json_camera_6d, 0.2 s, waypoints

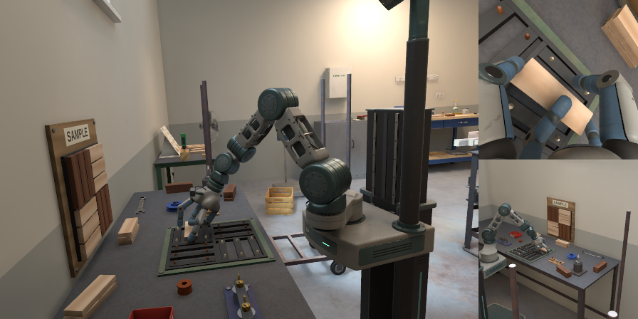R -169 242 1097, -49 87 9, -14 -18 97, 140, tips 0 -79 158, 41 0 158, 0 79 157, 13 0 136. Base. Camera 467, -6 -98 -19
{"arm": {"position": [-0.169, 0.242, 1.097], "rotation": [-0.860, -0.464, -0.211, -0.144, -0.177, 0.974], "gripper": 0.140, "thumb": [0.000, -0.079, 0.158], "index": [0.041, 0.000, 0.158], "middle": [0.000, 0.079, 0.157], "ring": [0.013, 0.000, 0.136]}, "base": [0.000, 0.000, 0.000]}

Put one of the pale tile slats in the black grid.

{"arm": {"position": [-0.169, 0.247, 1.098], "rotation": [-0.861, -0.464, -0.211, -0.143, -0.177, 0.974], "gripper": 0.125, "thumb": [0.000, -0.073, 0.159], "index": [0.041, 0.000, 0.158], "middle": [0.000, 0.070, 0.159], "ring": [0.013, 0.000, 0.136]}, "base": [0.000, 0.000, 0.000]}
